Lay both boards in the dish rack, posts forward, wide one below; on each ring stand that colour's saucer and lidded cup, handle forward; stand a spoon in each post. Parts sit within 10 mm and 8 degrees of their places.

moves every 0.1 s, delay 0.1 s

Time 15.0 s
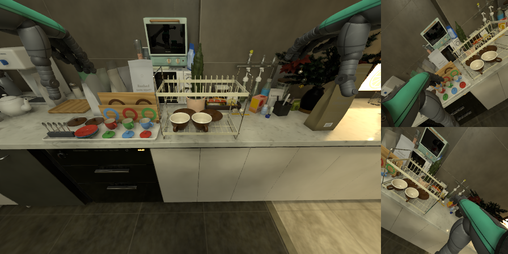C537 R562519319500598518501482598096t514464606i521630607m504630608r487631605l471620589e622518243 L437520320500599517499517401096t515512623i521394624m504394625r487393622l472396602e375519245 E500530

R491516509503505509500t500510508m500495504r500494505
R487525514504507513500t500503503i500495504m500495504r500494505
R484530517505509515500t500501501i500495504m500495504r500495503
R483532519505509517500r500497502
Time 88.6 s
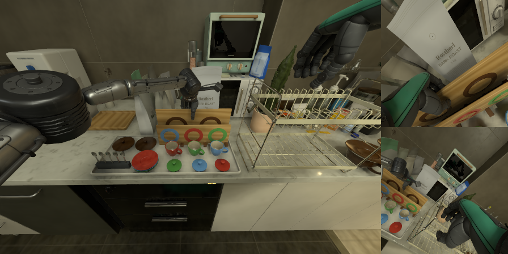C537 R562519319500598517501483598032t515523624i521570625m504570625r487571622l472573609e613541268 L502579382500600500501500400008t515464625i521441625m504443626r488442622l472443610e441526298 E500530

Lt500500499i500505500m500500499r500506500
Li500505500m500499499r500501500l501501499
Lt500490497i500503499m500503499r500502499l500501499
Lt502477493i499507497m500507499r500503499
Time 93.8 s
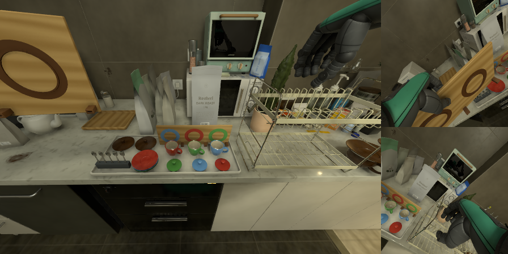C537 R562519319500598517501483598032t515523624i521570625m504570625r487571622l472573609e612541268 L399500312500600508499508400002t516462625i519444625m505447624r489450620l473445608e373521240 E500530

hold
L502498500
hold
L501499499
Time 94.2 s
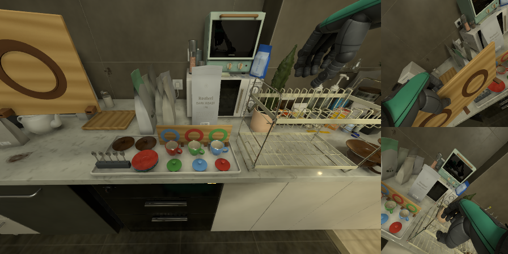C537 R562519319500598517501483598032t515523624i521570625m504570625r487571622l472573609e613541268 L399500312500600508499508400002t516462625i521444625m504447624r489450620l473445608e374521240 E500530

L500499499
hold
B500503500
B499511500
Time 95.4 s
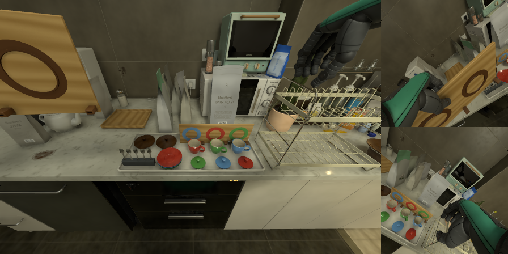C537 R562519319501598517500483598032t515523624i521570625m504570625r487571622l472573609e613541268 L399500312500600509499509400002t516462625i521444625m504447624r489450620l473445608e374521239 E500530

B497519501
hold
hold
hold
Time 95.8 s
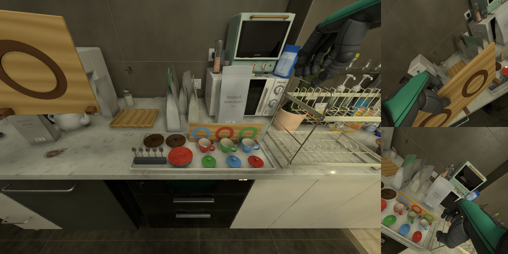C537 R562519319501598517500483598032t515523624i521570625m504570625r487571622l472573609e614541268 L399500312501600509499509400002t516462625i521444625m504447624r489450620l473445608e375521239 E500530

hold
hold
hold
hold
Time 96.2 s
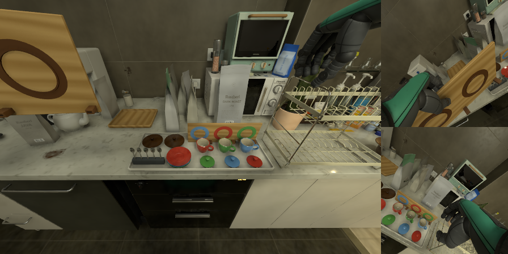C537 R562519319500598517501483598032t515523624i521570625m504570625r487571622l472573609e612541268 L399500312500600509499509400002t516462625i521444625m504447624r489450620l473445608e373521239 E500530

hold
hold
R497511511499500500500e503500496
R490524523498500500500e506498492
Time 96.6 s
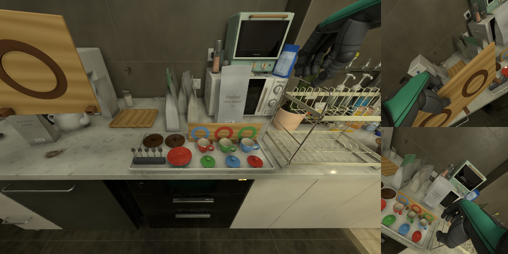C537 R562519319500598517501483598032t515523624i521570625m504570625r487571622l472573609e612541268 L399500312500600509499509400002t516462625i521444625m504447624r489450620l473445608e373521239 E500530

R485535533496500500500e506496492
R484539537496500500500e501500499 Lt498471487i499519492
R484541540497501501500
R484543541497501501500
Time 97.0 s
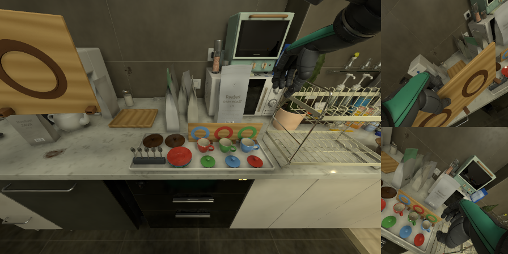C537 R557531331501599513500487599032t515523624i521570625m504570625r487571622l472573609e614540266 L399500312500600509499509400002t516463625i524445626m504447624r489450620l473445608e374521239 E500530

R483544541496500501500 Lt500468486i492516492
R483543541496500500500 Lt503466485i492513493m501508496r500506497
R483543541497500500500
R483542540497500500500 Lt506467485i502512495
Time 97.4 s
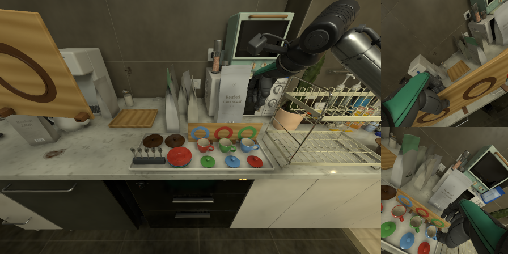C537 R551548347500600507501493600032t515523624i521570625m504570625r487571622l472573609e608546273 L399500312500600509499509400003t511465625i518448625m504447624r488448621l473445608e373521239 E500530

R483542540497500500500
R484541539497501500500
R486534532498501500500 Li498516492
R490525523499500500500
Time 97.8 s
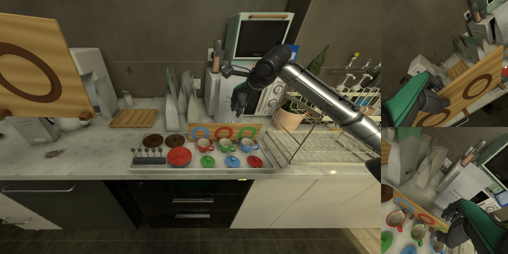C537 R544565362500600501501499600032t515523624i521570625m504570625r487571622l472573609e599551281 L399500312500600509499509400003t514464625i522446625m505447625r488448620l473445608e373521239 E500530

R495513512500500500500
Lt504468486i503514494
R500499500
hold
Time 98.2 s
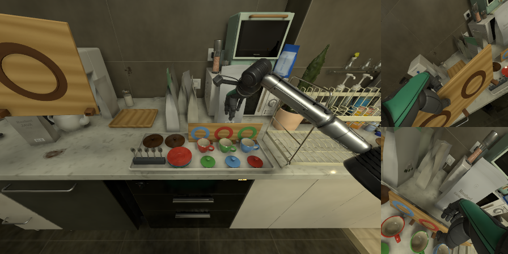C537 R542572369500600499501501600032t515523624i521570625m504570625r487571622l472573609e594553284 L399500312500600509499509400002t514463625i517445625m504447624r488450619l473445608e374521239 E500530

Lt502469486i502517493
hold
hold
hold
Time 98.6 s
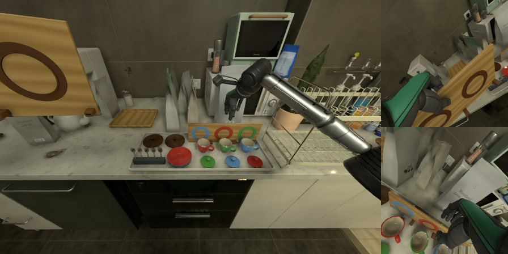C537 R542572369500600500501500600032t515523624i521570625m504570625r487571622l472573609e594553284 L399500312500600509499509400002t515463625i520445625m505447625r488450619l473445608e373521239 E500530

R502510506
R503520512
R503529513
R502529511
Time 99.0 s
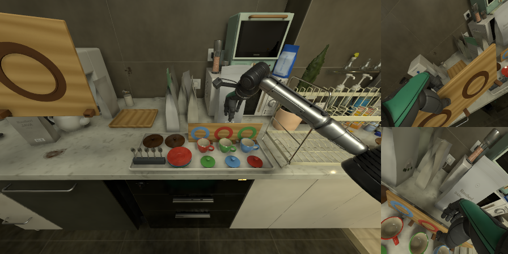C537 R542576371500600500501500600032t515523624i521570625m504570625r487571622l472573609e593555284 L399500312500600509499509400002t515463625i520445625m505447625r488450620l473445608e373521239 E500530

R501528506
R501524502
R501522499
R501519499
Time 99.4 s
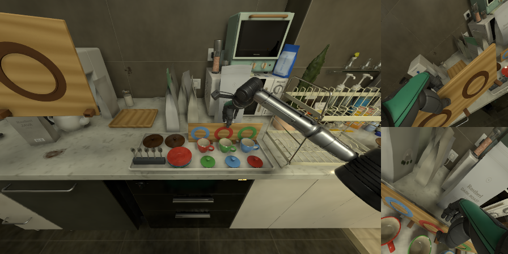C537 R543587374500600500501500600032t515523624i521570625m504570625r487571622l472573609e592559283 L399500312500600509499509400002t515463625i520445625m505447625r488450620l473445608e373521239 E500530

R500511500
R500504500
hold
hold
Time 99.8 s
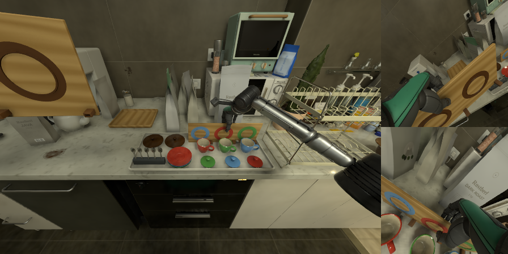C537 R543592374500600500501500600032t515523624i521570625m504570625r487571622l472573609e593561282 L399500312500600509499509400002t515463625i520445625m505447625r488450620l473445608e373521239 E500530

Rt500504500i500495500m500495500r500494500l500495500
hold
Ri500495500m500495500r500494500l500495500
Rt500503500i500495500m500495500r500494500l500495500
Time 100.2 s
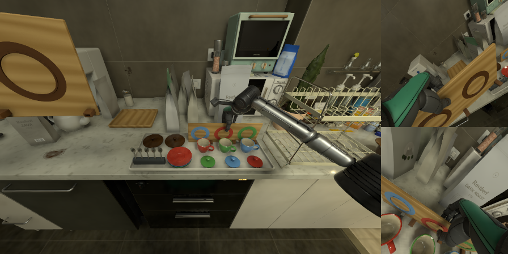C537 R543592374500600500501500600024t515527624i521566625m504566625r487566622l472569609e593561282 L399500312500600509499509400002t515463625i520445625m505447625r488450620l473445608e373521239 E500530

Rt500503500i500495500m500495500r500494500l500495500
Ri500495500m500495500r500494500l500494500
Rt499503500i500495500m500495500r500494500l500494500
Rt499503500i500495500m500495500r500494500l500494500
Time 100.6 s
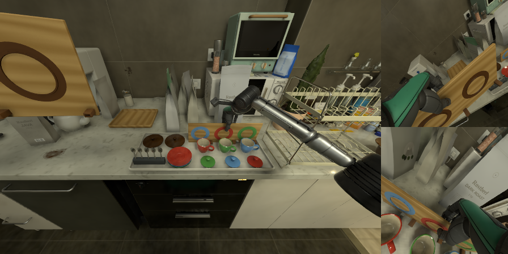C537 R543592374500600500501500600015t516530624i521560625m504560625r487559622l472562609e593561282 L399500312500600509499509400002t515463625i520445625m505447625r488450620l473445608e373521239 E500530

Rt500504500i500495500m500495500r500499499l500494500
Rt500504501i500499500m500500499l501494500 Li499518492r500502499
Rt500504500m500501499
Rt500505500m500501500l501499500
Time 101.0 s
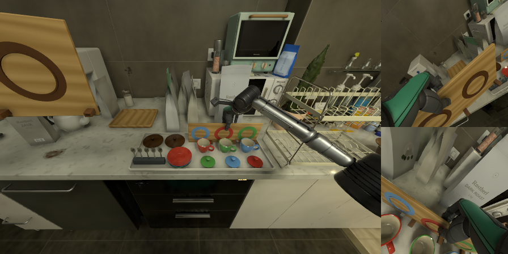C537 R543592374500600500501500600008t515534625i521557626m504557625r487557621l472555610e593561282 L399500312500600509499509400002t515463625i518445625m505447625r488450620l473445608e373521239 E500530

Rt500506500
Rt500502500i500498499l500499499
Rt501511496i500492497m500497498r500499500l500498499
Rt502522490i499486495m500494497r501497499l501497499
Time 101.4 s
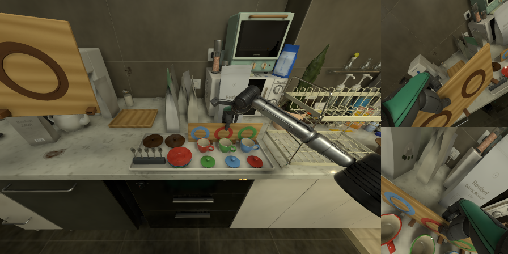C537 R543592374500600500501500600006t515537625i521557626m504558626r487557621l472555610e593561282 L399500312500600509499509400002t515463625i516445625m504447625r488451619l473445608e373521239 E500530

Rt504529485i499483492m500492496r501496499 Lt501470486r501500500
Ri499483493l501497499
Ri498483493m501493497
Rr500496499
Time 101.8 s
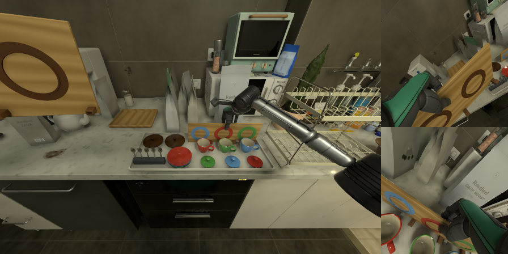C537 R543592374500600500501500600003t516538624i523555625m504556624r488556621l473555609e593561282 L399500312500600509499509400002t515463625i516445625m504447625r489450619l473445608e373521239 E500530

hold
hold
R501487499
R501474499 Lt500470486i503519491r499500500
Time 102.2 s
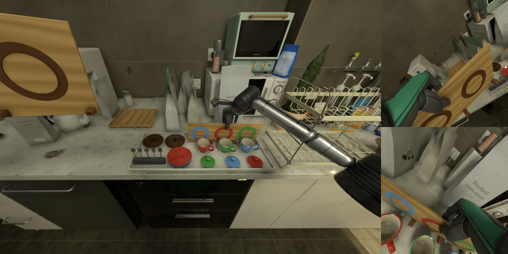C537 R543592374500600500501500600003t515538624i520555625m504556624r487556622l472555609e593561282 L399500312500600509499509400002t515463625i516445625m504447625r489450619l473445608e373521239 E500530

R500458499
R499450498
R499443496t502527487i500481491r500497499e497475509 Li497514494
R500441493e497473508 Li496511495r501505498
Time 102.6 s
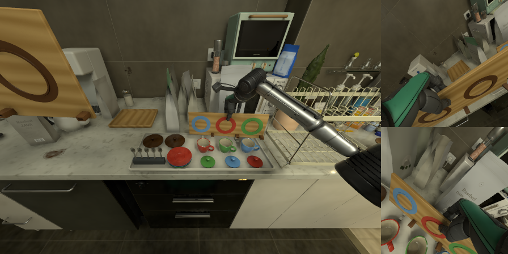C537 R542576374500600500501500600002t516539623i520557626m504556624r488554621l473552609e592556284 L399500312500600509499509400002t514464625i524447624m505447625r487446621l473445608e373521239 E500530

R501442486e500475504
R500443478i494482492m500495498r501497499e502477502 Lt502469486i499515493m500509495
R501445473
R500446471
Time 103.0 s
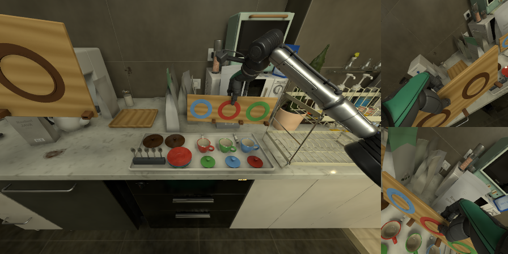C537 R543551366500600500502500600002t516539624i521556626m504555624r488554621l473553609e592544286 L399500312500600509499509400003t514463625i520445625m504447625r488448620l473445608e373521239 E500530

R499446472
R498447471
R495448469e499470499
R492450466e503461494
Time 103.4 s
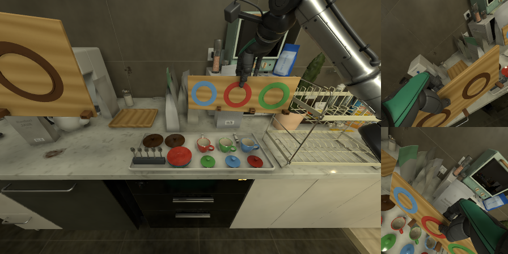C537 R541530355500600500502500600002t516539623i520557626m504555624r488553621l473552609e592534287 L399500312500600509499509400002t514463625i520445625m504447625r488449620l473445608e373521239 E500530

R488454463e505456490
R484457461e503455487
R479461460e500456486
R477462459t501527487i500480491m500496498e497455484
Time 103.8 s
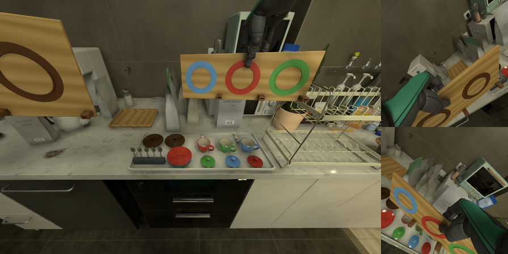C537 R536514342500600500502500600002t516539623i520557626m504555624r488553621l473552609e593521283 L399500312500600509499509400003t514463625i520445625m504447625r488449620l473445608e373521239 E500530

R475464459500499500500e495457482
R476467460e493459481
R480472467e493466482
R486479475e493474486
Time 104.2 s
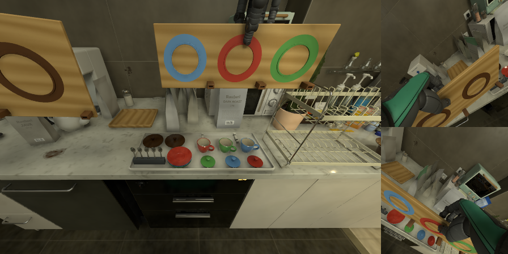C537 R526500325500600501501499600002t517537624i528554625m504555624r488554622l473554609e591501275 L399500312500600509499509400002t514463625i520445625m504447625r488449620l473445608e374521239 E500530

R493489487e497488492
Rm500497499r500496498l502498499e499496497
R501499500
hold
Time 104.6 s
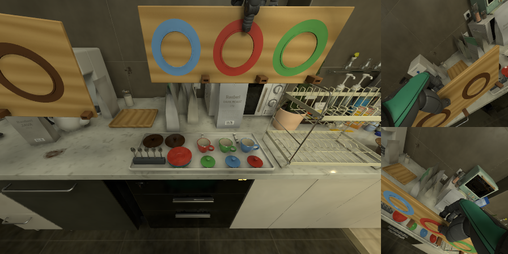C537 R524497322500600500501500600003t517537624i528554625m504555624r488554621l474554609e590497273 L399500312500600509499509400003t514463625i520445625m504447625r488449620l473445608e373521239 E500530

Ri491482491l501499499
hold
hold
R500498499i492481490r501495498l501500500
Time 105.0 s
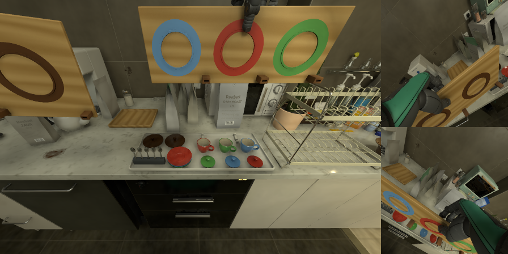C537 R524497322500600500501500600002t517537624i528554625m504555624r487555621l474554608e590497273 L399500312500600509499509400003t514463625i520445625m504447625r488449620l473445608e373521239 E500530

Lt503470486
hold
Rt504529487i499482492l498501500
hold
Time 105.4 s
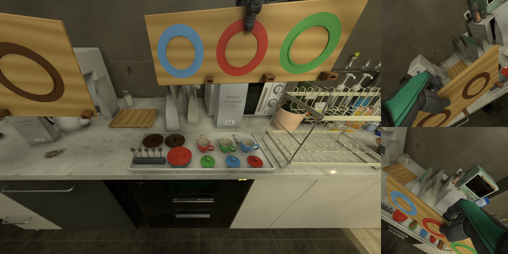C537 R524497321500600500501500600002t513538624i519555625m504555625r488554621l475554608e590497273 L399500312500600509499509400002t515463625i520445625m504447625r488449620l473445608e373521239 E500530

hold
B500498500
B501493500
B501484500
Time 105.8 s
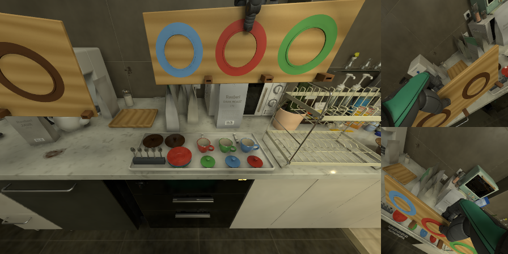C537 R524497321500600500501500600003t514538624i522556625m504556625r488554621l473555608e590497273 L399500312500600509499509400002t515463625i520445625m504447625r488449620l473445608e374521239 E500530

Ri497481491 B502475500
B503466499
Rt503529486i495479490 B504458499
Ri490480490r501494497 B504451499
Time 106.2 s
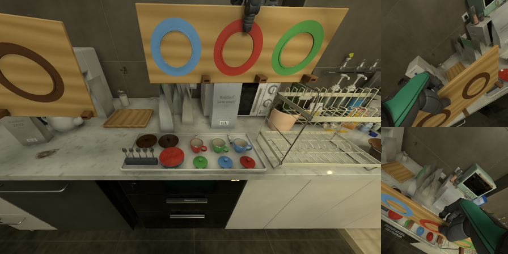C537 R523497321500600500501500600003t515536625i528552624m504556625r488555622l473556609e588497273 L399500312500600509499509400002t515463625i520445625m504447625r488449620l473445608e372521239 E500530

Rt504531485i493481490l501499500 B504445499
Rt506530486i498482492m501497499l500500501 B505440499
Ri498481491r500497498 B506435499
B506431499
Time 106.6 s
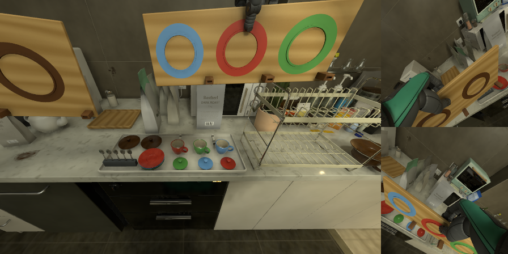C537 R524497321500600500501500600003t514538624i521555625m504556625r488554621l473556609e587497273 L399500312500600509499509400002t515463625i520445625m504447625r488449620l473445608e371521239 E500530

Rt506529486i500483492l500498499 B506429498
Ri503484493r500498499 B506428498
B506428499
Ri502481492r500499500 B506428499
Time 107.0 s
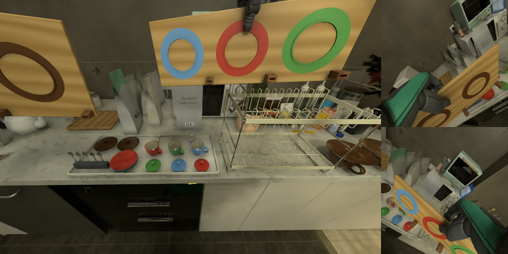C537 R524497321500600500501500600002t516539624i519557626m505556625r488553620l473554609e586497273 L399500312500600509499509400002t515463625i520445625m504447625r488449620l473445608e370521239 E500530

Rt502527487i499478490m500496498 B506431499
Ri499479491 B505434499
Ri502481492 B505439499
Ri499479490 B505444499
